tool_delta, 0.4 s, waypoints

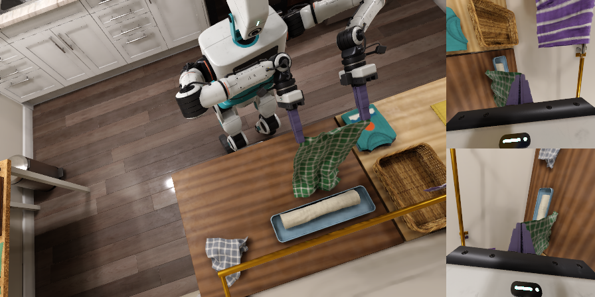R 156 786 310, 26 57 -78, -18 82 54, 2. L 378 785 382, 25 57 -78, 18 -82 -54, 2. Base. Camera 1976, -13 93 34, 99 14 0

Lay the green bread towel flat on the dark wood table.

R499555461474500500498 L500444461526500500499 B500500500
